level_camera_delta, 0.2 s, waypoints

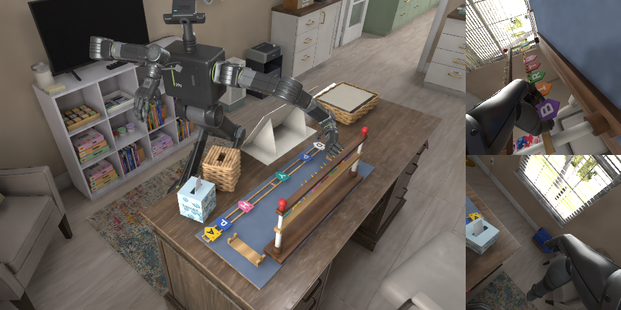R -324 689 1149, 0 100 1, -43 0 -90, 96, tips 15 -12 123, 21 106 124, 4 106 125, -13 107 122, -28 104 102. L 476 921 1124, 66 40 -63, 69 1 73, 26, tips 16 -18 125, 15 -74 126, 7 -45 63, -10 -43 56, -22 -41 51. Base. Camera 1838, -1 62 78, 100 1 0

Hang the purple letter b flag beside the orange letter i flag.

R500500500 L504502497500500500485t501488498i501512498m500500500r500500500l500500500 B500500500
